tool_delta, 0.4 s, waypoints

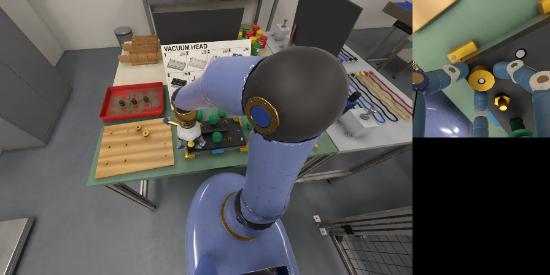R -64 573 334, 0 100 1, 77 0 63, 33, tips 0 -25 147, 21 12 147, -22 12 146. Base. Head -9 57. Camera 635, 0 84 54, 100 0 0

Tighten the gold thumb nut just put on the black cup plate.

R500500500500500392502t500499500i501501500m499501500 B500500500 E500499
